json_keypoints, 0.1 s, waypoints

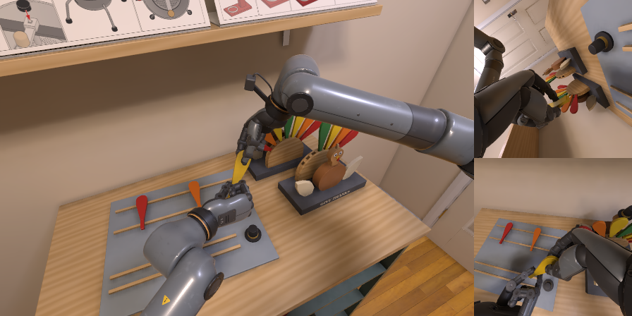R 602 -32 232, -32 52 -79, 90 -8 -42, 9, tips 17 34 124, 25 60 125, 6 59 125, -13 40 67. L 565 8 180, 93 -32 -15, 34 94 9, 1, tips 16 -33 123, 24 -56 125, 6 -45 64, -14 -43 56. Camera 195 109 592, 73 -22 -64, -33 -94 -5
{"right": {"points": [640.4, -94.4, 327.0, 588.4, -30.6, 238.5, 614.8, -33.1, 226.1], "thumb": [16.6, 33.7, 123.8], "index": [24.7, 60.1, 124.6], "middle": [5.6, 59.0, 124.7], "ring": [-13.1, 40.5, 66.8]}, "left": {"points": [452.8, 47.0, 197.7, 568.5, 18.2, 180.8, 561.4, -1.7, 179.0], "thumb": [16.5, -32.8, 122.7], "index": [24.3, -56.1, 124.7], "middle": [5.6, -45.0, 63.7], "ring": [-13.6, -43.0, 55.9]}}

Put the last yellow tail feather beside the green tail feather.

{"right": {"points": [641.0, -93.3, 327.3, 593.0, -30.3, 236.6, 611.0, -32.0, 228.1], "thumb": [17.0, 38.1, 122.7], "index": [24.0, 53.3, 124.7], "middle": [5.6, 55.3, 124.4], "ring": [-13.4, 40.8, 65.2]}, "left": {"points": [452.6, 47.6, 197.7, 568.2, 18.6, 180.5, 561.4, -0.5, 178.8], "thumb": [21.1, -48.2, 117.6], "index": [23.4, -41.5, 117.9], "middle": [5.6, -44.6, 64.3], "ring": [-13.4, -42.6, 56.3]}}
